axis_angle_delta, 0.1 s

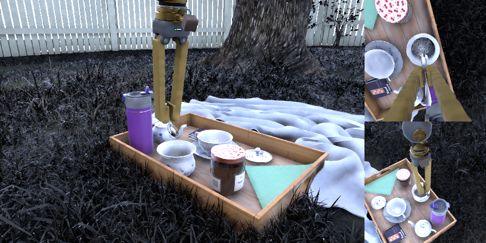R 1043 -97 163, 2 14 -99, -99 17 0, 3. Camera 650 -560 353, 65 68 -33, 72 -69 -1

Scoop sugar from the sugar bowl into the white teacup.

position: -0.1 -0.4 0.0; rotation: 0.99 -0.14 -0.07 6.9; gripper: 0.0
